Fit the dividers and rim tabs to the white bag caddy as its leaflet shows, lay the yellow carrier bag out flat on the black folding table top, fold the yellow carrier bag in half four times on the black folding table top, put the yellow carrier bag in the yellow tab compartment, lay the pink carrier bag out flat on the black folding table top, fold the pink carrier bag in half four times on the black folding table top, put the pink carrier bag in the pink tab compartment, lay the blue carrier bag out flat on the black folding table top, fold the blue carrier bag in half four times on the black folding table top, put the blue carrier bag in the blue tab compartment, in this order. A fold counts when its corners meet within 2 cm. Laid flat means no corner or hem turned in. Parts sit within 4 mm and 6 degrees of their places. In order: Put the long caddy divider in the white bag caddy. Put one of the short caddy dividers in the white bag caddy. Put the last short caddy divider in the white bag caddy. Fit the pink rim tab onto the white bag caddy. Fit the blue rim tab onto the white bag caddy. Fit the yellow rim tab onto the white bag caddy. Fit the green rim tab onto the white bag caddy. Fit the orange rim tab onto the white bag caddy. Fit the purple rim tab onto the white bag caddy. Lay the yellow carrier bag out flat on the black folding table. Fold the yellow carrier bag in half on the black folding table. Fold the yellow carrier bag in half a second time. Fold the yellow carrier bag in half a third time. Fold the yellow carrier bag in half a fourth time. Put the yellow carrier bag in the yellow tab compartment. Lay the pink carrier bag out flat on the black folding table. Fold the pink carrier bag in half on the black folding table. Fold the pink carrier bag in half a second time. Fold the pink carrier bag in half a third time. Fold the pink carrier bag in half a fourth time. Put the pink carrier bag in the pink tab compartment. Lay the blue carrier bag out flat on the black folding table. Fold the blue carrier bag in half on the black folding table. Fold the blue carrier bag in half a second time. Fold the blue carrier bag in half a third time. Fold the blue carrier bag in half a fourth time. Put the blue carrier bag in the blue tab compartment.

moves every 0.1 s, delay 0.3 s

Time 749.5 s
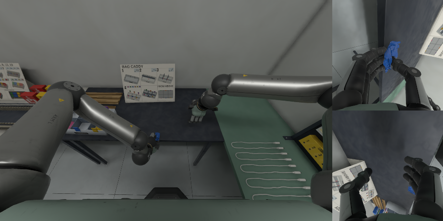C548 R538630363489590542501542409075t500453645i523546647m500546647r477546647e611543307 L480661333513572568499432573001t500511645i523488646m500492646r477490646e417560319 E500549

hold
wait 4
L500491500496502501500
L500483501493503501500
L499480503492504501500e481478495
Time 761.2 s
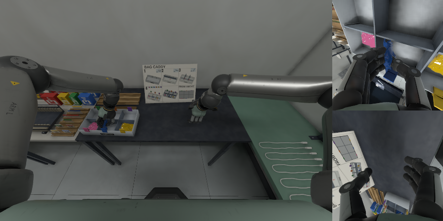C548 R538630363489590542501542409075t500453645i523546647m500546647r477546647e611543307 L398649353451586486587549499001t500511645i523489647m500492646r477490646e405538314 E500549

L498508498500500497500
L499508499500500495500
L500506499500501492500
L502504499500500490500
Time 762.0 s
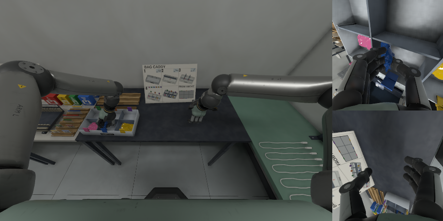C548 R538630363489590542501542409075t500453645i523546647m500546647r477546647e611543307 L398653353456588485589545499001t500511645i523489647m500492646r477490646e405542314 E500549

L504500499500500489500e482505490
L505499499501500491500e484507491
L505499499501500492500e490504494
L505499499500501493500
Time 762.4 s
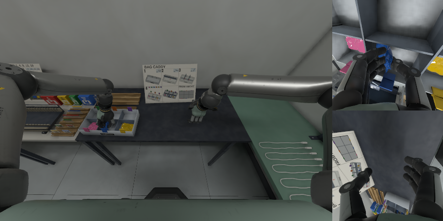C548 R538630363489590542501542409075t500453645i523546647m500546647r477546647e611543307 L399655353473595485596527499002t500511645i523489647m500492646r477490646e396541310 E500549

L504498499500500496500
hold
hold
hold
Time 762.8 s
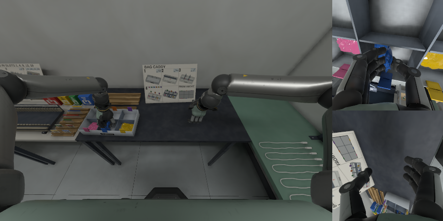C548 R538630363489590542501542409075t500453645i523546647m500546647r477546647e611543307 L402654353483598486599516498002t500511645i523489647m500492646r477490646e390542306 E500549

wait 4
L501499499501500499500t500504500i500499500m500495501r500497500
L501498499t500509500i500495500m500490501r500494500
L501497499500500499500t500514499i500492499m500485500r500491500
L501497499500501498500t500511500i500491500m500490500r500491500
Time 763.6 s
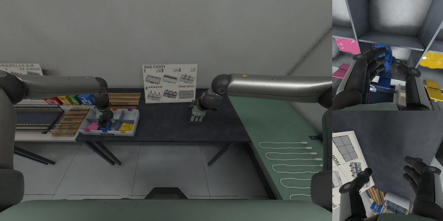C548 R538630363489590542501542409075t500453645i523546647m500546647r477546647e611543307 L402654353484598486599516499002t500511645i523489647m500492646r477490646e390542306 E500549

L502498499502501498500t500506500m500495500
L502498499502500497500
L502497499502500496500
L502496499502500497500
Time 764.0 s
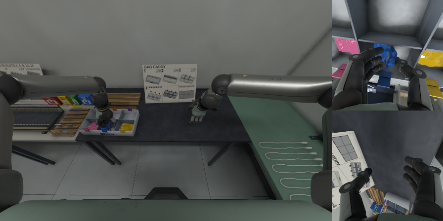C548 R538630363489590542501542409075t500453645i523546647m500546647r477546647e611543307 L402654353486598487599514498023t500521645i523482646m500480646r477482646e389542305 E500549

L502496499502500498500
L503494499502500499500
L503492499502500500500
L503491499502500500500
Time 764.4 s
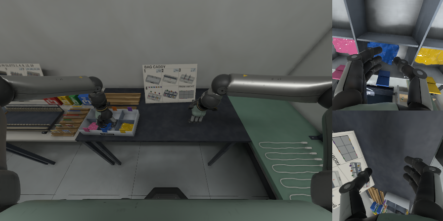C548 R538630363489590542501542409075t500453645i523546647m500546647r477546647e612543307 L403653353490599490600510498027t500523645i523479647m500479647r477479646e386541302 E500549

L504489498
L505487499502500499500
L506485499502500499500
L506482498502500499500
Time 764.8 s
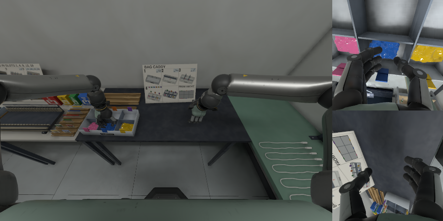C548 R538630363489590542501542409075t500453645i523546647m500546647r477546647e611543307 L404650353491599493600509499027t500523645i523479647m500479647r477479646e384540300 E500549

L504479499502500498500
L502478499502500498500
L500474499502501497500
L498472499501501497500
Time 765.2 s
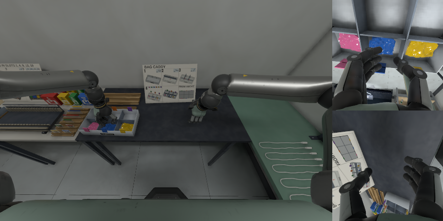C548 R538630363489590542501542409075t500453645i523546647m500546647r477546647e611543307 L407643353493600496600507499027t500523645i523479647m500479647r477479646e382536298 E500549

L497469499501500496500
L497469499501500496500
L498481499501500498500
hold
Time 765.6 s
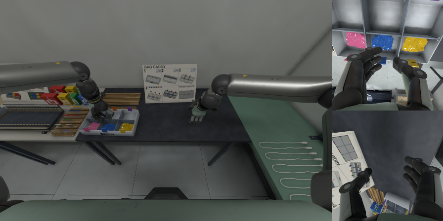C548 R538630363489590542501542409075t500453645i523546647m500546647r477546647e611543307 L407631353497600499600503498026t500523645i523479647m500479647r477479646e378532293 E500549

L501499499
hold
hold
hold
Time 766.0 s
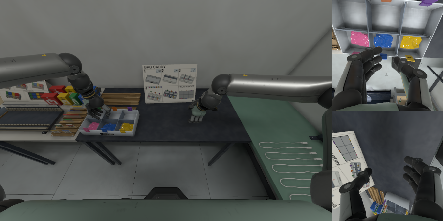C548 R538630363489590542501542409075t500453645i523546647m500546647r477546647e611543307 L406625353500600500600500498026t500523645i523479647m500479647r477479646e376530289 E500549

hold
L502498498500498500500t500503500i500497500m500497500r500497500
L505497497501495499500t500506500i500494500m500494500r500494500
L508497495501491499500t500510500i500490500m500491500r500491500
L511496493501488499500t500512500i500489500m500489500r500489500
L513495491501485498500t500513500i500488500m500488500r500488500
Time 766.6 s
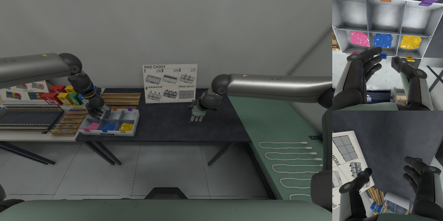C548 R538630363489590542501542409075t500453645i523546647m500546647r477546647e611543307 L406625353500600500600500500027t500523645i523479647m500478647r477478646e376530289 E500549

L515494490502483498500t500513500i500488500m500488500r500488500e497499496
L516494490502483498500t500513500i500488500m500488500r500488500e498499497
L516494490502483498500i500491500m500491500r500491500e498500497
L515495490502483498500r500494500e497502497
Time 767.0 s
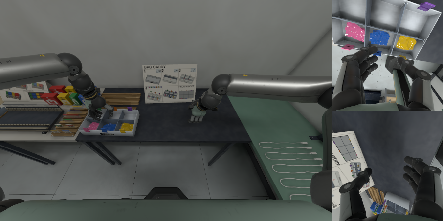C548 R538630363489590542501542409075t500453645i523546647m500546647r477546647e611543307 L410623351502600502598498517049t500534645i523467647m500467647r477467646e374530287 E500549

L516494491502482497500e498501498
L515494491501483498500
L516494490502483498500
L516495490502483498500
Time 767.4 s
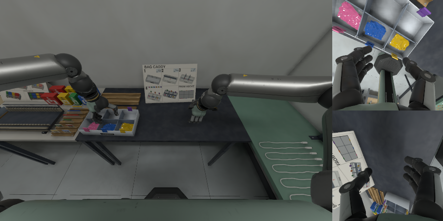C548 R538630363489590542501542409075t500453645i523546647m500546647r477546647e611543307 L417621347504600506590494542072t500545645i523456647m500456647r477456647e372530285 E500549

L515495490502483498500
L516494490502483497500
L515494490501483497500
L516494490501482498500
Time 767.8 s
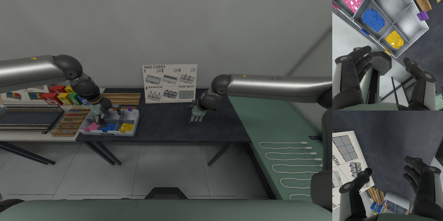C548 R538630363489590542501542409075t500453645i523546647m500546647r477546647e611543307 L424619343505599510576490564074t500546645i523455647m500455647r477455647e371530284 E500549

L516495490502482498500
L516495490502483498500e505494504
L516495490501483498500e507488505
L516494491502483498500e509486506
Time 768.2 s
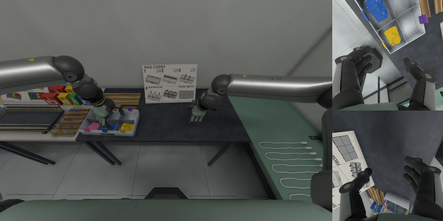C548 R538630363489590542501542409075t500453645i523546647m500546647r477546647e611543307 L430617340506599514559486580074t500546645i523455647m500455647r477455647e372530284 E500549

L514494491502484498500e508488505
L512495492501487498500e507494506
L509496494501490498500e506498505
L506498496501494499500
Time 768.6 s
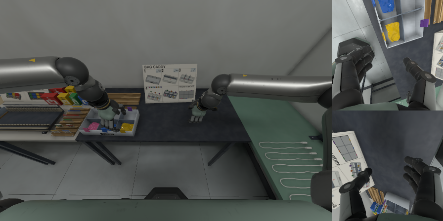C548 R538630363489590542501542409075t500453645i523546647m500546647r477546647e611543307 L438615336504598518532481593074t500546645i523455647m500455647r477455647e374526286 E500549

L504499497500497500500
L502498498500498500500
L500499499
hold
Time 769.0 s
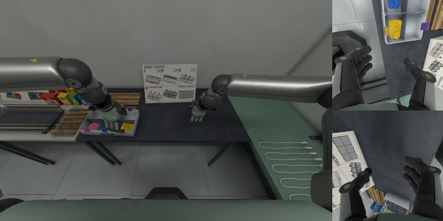C548 R538630363489590542501542409075t500453645i523546647m500546647r477546647e611543307 L442613334503598521516479596074t500546645i523455647m500455647r477455647e376524287 E500549

hold
hold
hold
hold
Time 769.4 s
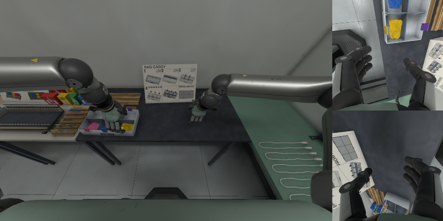C548 R538630363489590542501542409075t500453645i523546647m500546647r477546647e611543307 L442613334503598521515479597074t500546645i523455647m500455647r477455647e377523288 E500549

hold
hold
hold
hold
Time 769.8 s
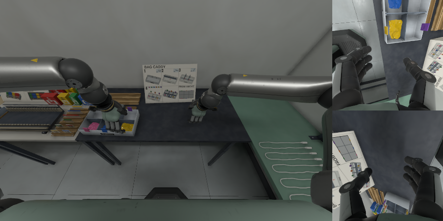C548 R538630363489590542501542409075t500453645i523546647m500546647r477546647e611543307 L442613334503598521515479597074t500546645i523455647m500455647r477455647e377524288 E500549

hold
hold
hold
hold
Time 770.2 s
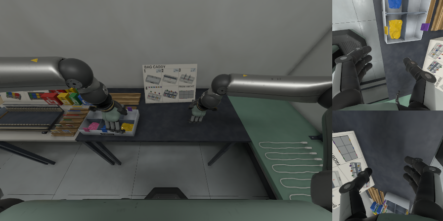C548 R538630363489590542501542409075t500453645i523546647m500546647r477546647e611543307 L442613334503598521515479597074t500546645i523455647m500455647r477455647e377524288 E500549

done
